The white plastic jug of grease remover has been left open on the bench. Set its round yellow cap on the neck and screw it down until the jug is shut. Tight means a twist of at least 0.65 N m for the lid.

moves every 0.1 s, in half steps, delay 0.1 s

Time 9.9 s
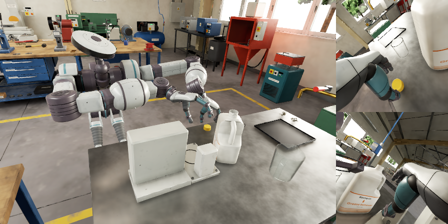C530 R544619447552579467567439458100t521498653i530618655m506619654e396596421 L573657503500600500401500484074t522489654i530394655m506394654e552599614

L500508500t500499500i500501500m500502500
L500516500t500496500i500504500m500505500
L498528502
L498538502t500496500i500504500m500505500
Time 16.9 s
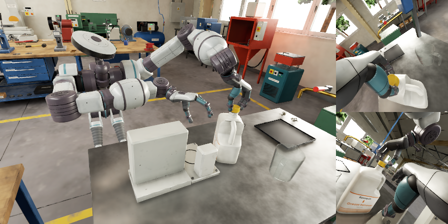C530 R544619447552579467567439458100t521498653i530618655m506619654e396597421 L586602446500600499410500457040t522475653i530415654m506414654e533540546

L500512500
L500514500
L500516500
L500518500
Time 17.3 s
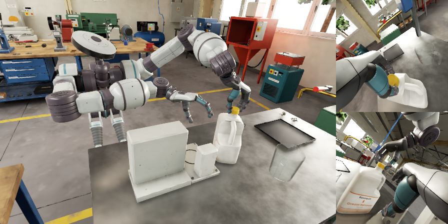C530 R544619447552579467567439458100t521498653i530618655m506619654e396597421 L586604446500600500410500457040t522475653i530415654m506414654e534541546

L500516500
hold
hold
L500506500t501490498i499506499m500504499
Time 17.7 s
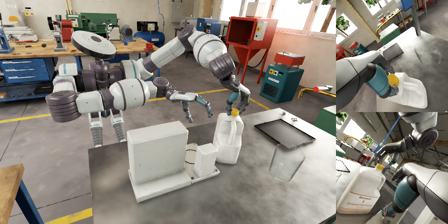C530 R544619448552579467567439458100t521498653i530618655m506619654e396597421 L586607446500600499410500457040t522475653i530415654m506414654e534541546

Lt501489498
L500504500500502500500
L500504500500508500500t501491499
L500502500500518500500
L500502498500536502500t500492499i500506499m500503499
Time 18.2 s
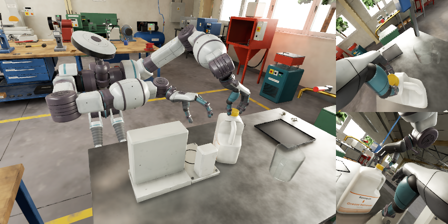C530 R544619447552579467567439458100t521498653i530618655m506619654e396597421 L586607446500600499408500461039t522474653i530415655m506414654e535542547

L498504498500554502500
L498504498500576502500i500505499
L496506498500594502500t500492499
L496506498498602502500
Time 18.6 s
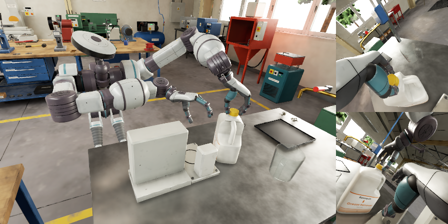C530 R544619447552579467567439458100t521498653i530618655m506619654e396597421 L585607445500600501400500505040t522474653i530415655m505414654e539545558

L494506498498602502500t500493499
L494506498498596502500
L494506498498590502500t501493499
L496506498498586504500
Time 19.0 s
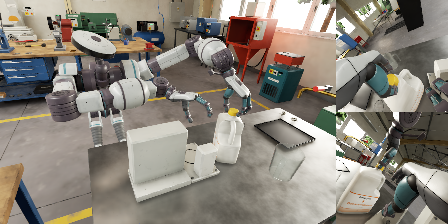C530 R544619448552579467567439458100t521498653i530618655m506619654e396597421 L585607445501600501428500569040t521475653i530415654m505414654e548558576

L496504498498584504500
L496506500498584504500
L496504500498582502500
L496504500500582502500
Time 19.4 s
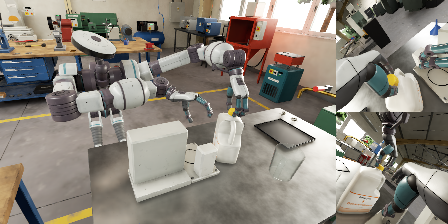C530 R544619448552579467567439458100t521498653i530618655m506619654e396597421 L584607446501600500481500598040t521475653i530416654m505414654e553570580

L496504500500584502500
L496504500500588504500
L498504500500586504500
L498502500500576502500
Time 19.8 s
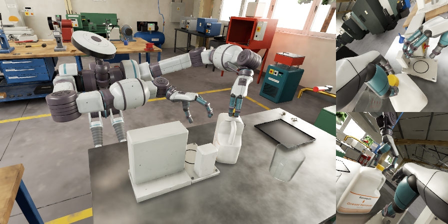C530 R544619448552579467567439458100t521498653i530618655m506619654e396597421 L584607447501600499541500591040t521476653i530416654m505415654e555574571

L498502498500558502500
L496502498502530502500
R500500500
hold
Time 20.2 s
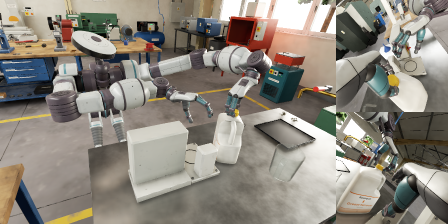C530 R544619448552579467567439458100t521498653i530618655m506619654e396597421 L584607447500600499569500572040t523476653i530416654m505416653e555574559

L498502498
Lt499494499i500502499m501500500
L498500498t500499500i500501500m500501500
L498498500t500501500i500499500m500499500
L500498504500494500500
L500500506500482500500t500501500i500499500m500498500
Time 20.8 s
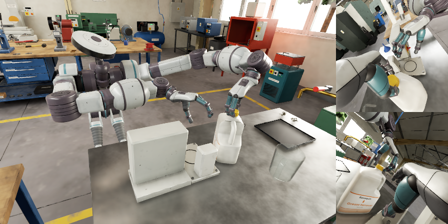C530 R544619448552579467567439458100t521498653i530618655m506619654e396597421 L584607447500600500569500573042t523478653i530416654m505415654e554574558

L500500504500464500500i500498500
L498500500500446500500t500504500i500495500m500496500
L498500498498428500500t500507500i500488500m500489500
L498498498498416500500t499507500i500488500m500485500
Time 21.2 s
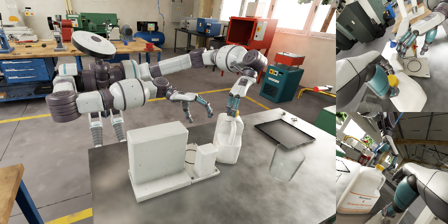C530 R544619447552579467567439458100t521498653i530618655m506619654e396597421 L584607447500600501549499587046t522479653i530413654m505412654e555574567

L498498498498414498500t499504500m500491500
L498498496498416498500t499500500e494488546
L498498494498418498500m500501501
L502498494500418498500t500498500
